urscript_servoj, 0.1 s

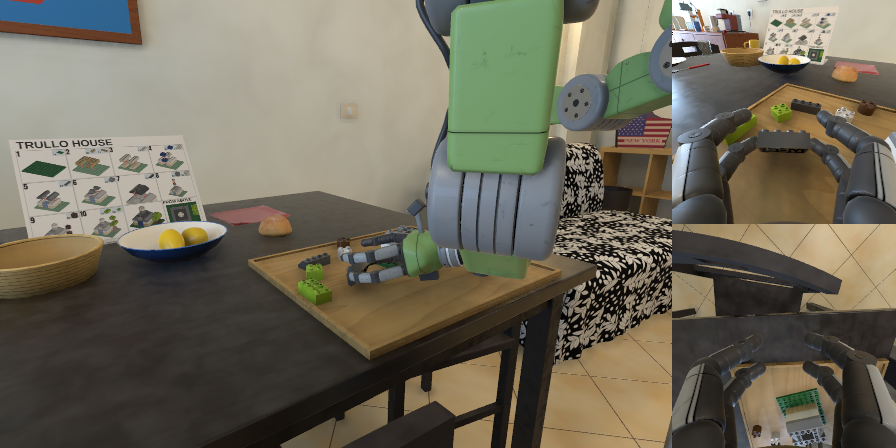R joints 19 -15 74 51 123 143 -75, 476 -338 152, 0 0 -100, -100 2 0, 45, tips 18 -31 147, 18 30 147, -18 30 147, -18 -30 146. L joints -62 -37 34 76 71 107 -17, 390 134 59, 83 49 -25, 51 -86 0, 72, tips 19 44 147, 18 -44 147, -18 -37 147, -18 37 146. Torso joints 702. Base. Camera -137 540 303, 80 -54 -26, -56 -83 -1
servoj([0.3377, -0.2549, 1.2947, 0.8889, 2.1544, 2.4978, -1.3031]) # right
rq_move(164) # right
set_thumb([0.018, -0.031, 0.147]) # right
set_index([0.018, 0.030, 0.147]) # right
set_middle([-0.018, 0.030, 0.147]) # right
set_ring([-0.018, -0.030, 0.146]) # right
servoj([-1.0793, -0.6396, 0.5992, 1.3251, 1.2325, 1.8635, -0.3047]) # left
rq_move(109) # left
set_thumb([0.019, 0.044, 0.147]) # left
set_index([0.018, -0.044, 0.147]) # left
set_middle([-0.018, -0.037, 0.147]) # left
set_ring([-0.018, 0.037, 0.146]) # left
set_torso([0.702])
set_base([0.000, 0.000, 0.0000])

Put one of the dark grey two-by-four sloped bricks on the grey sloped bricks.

set_thumb([0.018, -0.030, 0.147]) # right
servoj([-1.0795, -0.6374, 0.5949, 1.3217, 1.2366, 1.8597, -0.2982]) # left
rq_move(108) # left
set_index([0.018, -0.045, 0.147]) # left
set_middle([-0.018, -0.024, 0.144]) # left
set_ring([-0.018, 0.024, 0.144]) # left
